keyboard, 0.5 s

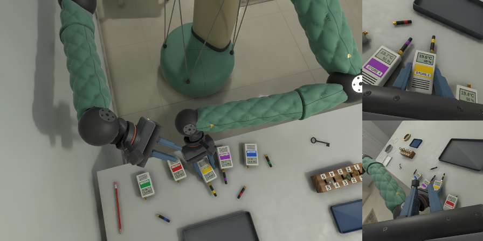R -17 655 132, 79 59 -17, -43 34 -84, 22. L 90 899 122, 31 74 -60, -89 0 -46, 44. Camera 923, 0 95 32, 100 0 0

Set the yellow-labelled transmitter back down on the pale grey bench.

L> f3 z16
